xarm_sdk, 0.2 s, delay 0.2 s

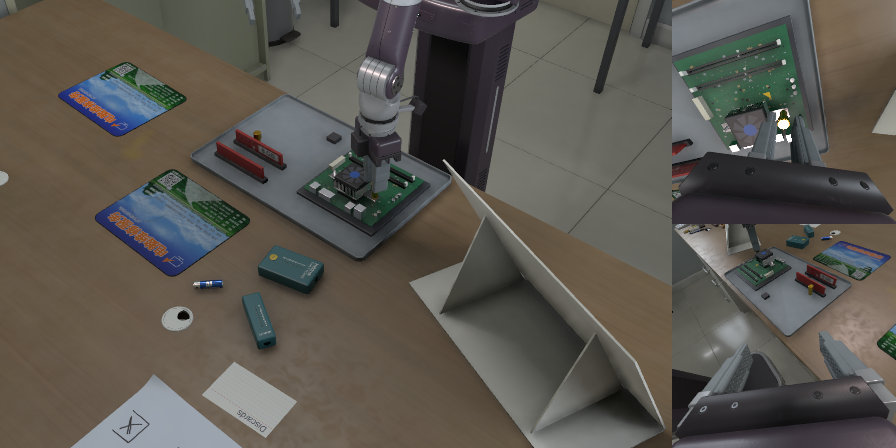R 275 -221 157, 40 70 -59, 88 -48 2, 94. L 459 267 78, 0 0 -100, 36 93 0, 23. Base. Camera 1269 980 1002, -51 -51 -69, -71 70 0
right.set_servo_cartesian([274.7, -221.3, 156.8, 178.1, -53.9, 62.9])
right.set_gripper_position(850)
left.set_servo_cartesian([459.3, 266.9, 78.4, 179.9, -0.1, 158.9])
left.set_gripper_position(211)
base.move(0.0, 0.0, 0.0)

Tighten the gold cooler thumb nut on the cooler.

right.set_servo_cartesian([274.5, -221.5, 156.8, 177.9, -54.0, 63.0])
left.set_servo_cartesian([460.0, 266.5, 78.7, 179.8, -0.2, 214.3])
